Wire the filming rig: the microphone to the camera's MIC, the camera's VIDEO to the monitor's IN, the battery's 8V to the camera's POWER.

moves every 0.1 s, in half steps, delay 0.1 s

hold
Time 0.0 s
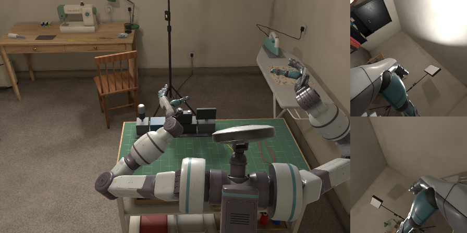C536 R634686609436496577577496564119t521486652i530630654m506630655e721776535 L501742640550493586585522453119t521513652i530370654m506370654e415815533

R500496500 L500496500e513516504
R500486498e501486496 L500486498e540548510
R499474496e501474494 L500474498e565566516
R500500500 L500500500500500500500
hold
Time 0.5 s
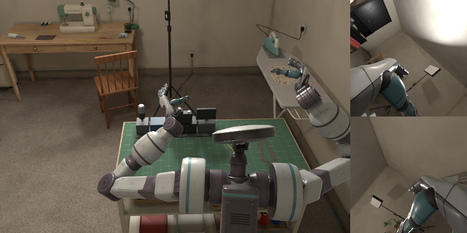C536 R634686609436496577577496564119t521486652i530630654m506630655e721775535 L500740639550493586585522453119t521514652i530370654m506370654e417819534

hold
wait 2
L498502502
Le489482496
Le473454492
R498500500 Le460432488
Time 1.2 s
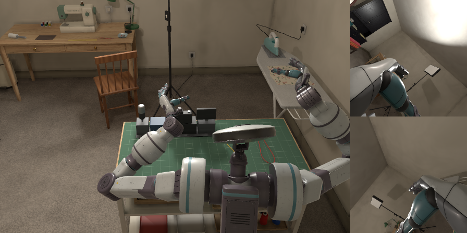C536 R634685609436496577577496563119t521486652i530630654m506630655e721775534 L501740640550493586585522453119t521514652i530370654m506370654e417817534

Le460426488
Le464426487
Le468428489
Le472432490
Le476436491
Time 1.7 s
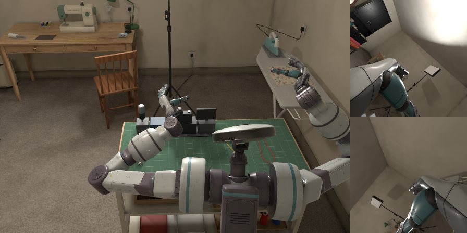C536 R634685609436496577577496563119t521486652i530630654m506630655e721775535 L500740640550493587585523453119t521514652i530370654m506370654e408800531

L500500500e478440491
Le483444492
Le485450492
Le487454494
Le489458494
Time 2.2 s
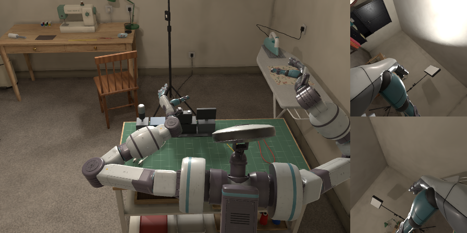C536 R634685609436496577577496563119t521486652i530630654m506630655e721775535 L500740640550493587585523453119t521514652i530370654m506370654e403786529

Le491462495
Le493468495
hold
hold
hold
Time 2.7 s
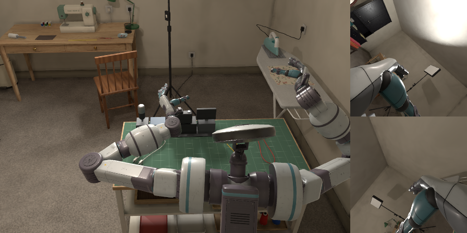C536 R634685609436496577577496563119t521486652i530630654m506630655e721775535 L500740640550493587585523453119t521514652i530370654m506370654e401778528

hold
hold
R500494498 L500494498
R500482498e500484498 L500482498e506512501
R500470498e501470494 L500468498e510518502
R499458496e502458488 L500460498e515516504
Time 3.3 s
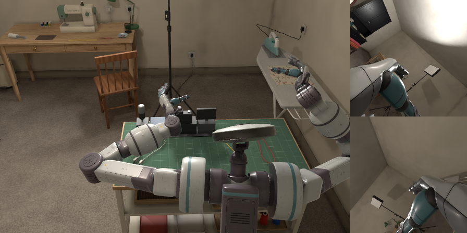C536 R634683609436496577577496564119t521486652i530630654m506630655e721774535 L500738640550493586585523453119t521514652i530370654m506370654e401779528

R499452496500500500500e501452492 L500452498e517514506
R500442498e497446496 L500442500502500500500e524520511
R500442500e496446499 L500442500e526522514
R500448502e498450498 L500448502e526518512
R500454500e499454494 L500454500e526512510
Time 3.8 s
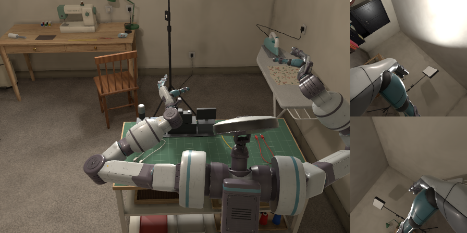C536 R634671608436496577577496564119t521486652i530630654m506630655e720761533 L500726639550493586585523453119t521514652i530370654m506370654e406783530

R500454500502500500500e499456494 L500454500e526510510
R502456498e499458494 L500456498e526510510
R502462500e499464494 L500462500e526508508
R500462500e499462496 L500460500e530512510
R500460500e497460496 L500460500e532512509
